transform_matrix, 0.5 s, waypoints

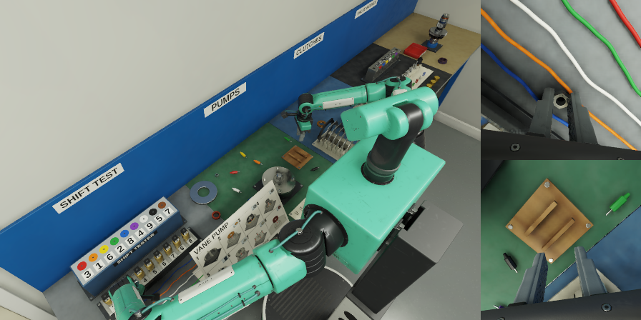R 537 -371 140, 0 0 -100, 83 -56 0, 32. L 441 646 12, 0 1 -100, -59 81 1, 16. Base. Camera -68 572 1273, 48 -42 -77, -68 -73 -2
right matrix: 0.555 0.832 0.004 0.537 0.832 -0.555 0.002 -0.371 0.003 0.002 -1.000 0.140; gripper: 0.032
left matrix: -0.809 -0.587 0.000 0.441 -0.587 0.809 0.007 0.646 -0.004 0.006 -1.000 0.012; gripper: 0.016
base: 0.000 0.000 0.000

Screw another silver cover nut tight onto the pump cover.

right matrix: 0.555 0.832 0.004 0.537 0.832 -0.555 0.001 -0.371 0.003 0.002 -1.000 0.140
left matrix: -0.812 -0.584 -0.004 0.441 -0.584 0.812 0.012 0.648 -0.004 0.012 -1.000 0.049; gripper: 0.000
